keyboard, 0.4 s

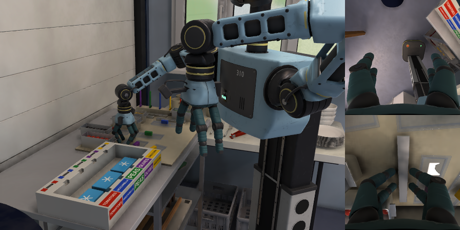R -207 585 1395, 0 100 0, 95 0 -32, 27, tips 19 -22 131, 19 21 131, -19 21 131, -19 -21 131. L 59 280 687, 0 100 0, -37 0 93, 112, tips 19 66 131, 19 -66 131, -19 -66 131, -19 66 131. Base. Camera 619, 0 32 95, 100 -1 0

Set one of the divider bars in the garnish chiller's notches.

R> f5 w1 x1
